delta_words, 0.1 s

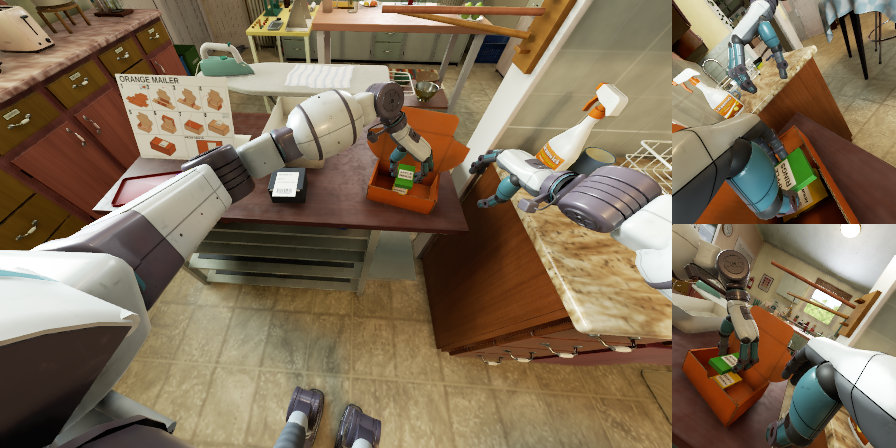R 390 433 431, -10 92 38, -3 -38 92, 74, tips 22 10 153, 29 106 155, 6 105 155. L 233 513 561, 4 99 10, -94 0 33, 51, tips 22 -22 153, 30 -93 155, 6 -93 155. Base. Head 18 55. Camera 624, 0 82 57, 100 0 0

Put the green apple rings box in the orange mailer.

R right 1 open 1t500499500i500500500m500500500 L right 0 close 15t502489499i500507499m500504499 B500500500
